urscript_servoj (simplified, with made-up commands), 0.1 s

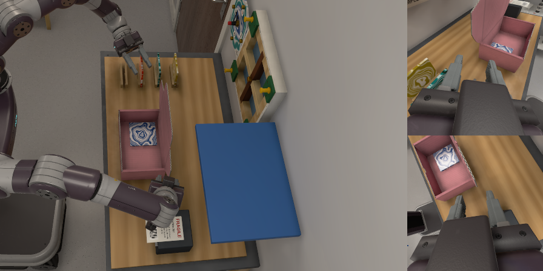R joints 11 57 -6 61 -135 -73 75, 625 -141 1056, 13 66 -74, 98 -21 -1, 41. L joints 40 49 18 78 -105 -78 26, 537 319 997, 54 -77 -32, -84 -52 -16, 46. Torso joints 716. Base. Camera 489 -638 2265, 18 47 -86, 98 -3 19
right: servoj([0.1871, 0.9981, -0.0961, 1.0706, -2.3622, -1.2696, 1.3161])
right: rq_move(144)
left: servoj([0.7062, 0.8638, 0.3068, 1.3584, -1.8361, -1.3566, 0.4482])
left: rq_move(131)
set_torso([0.716])
set_base([0.000, 0.000, 0.0000])

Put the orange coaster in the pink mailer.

right: servoj([0.1878, 0.9984, -0.0962, 1.0702, -2.3624, -1.2712, 1.3159])
left: servoj([0.6875, 0.9740, 0.1497, 1.1246, -2.2387, -1.3900, 0.6749])
set_base([0.000, 0.000, 0.0001])
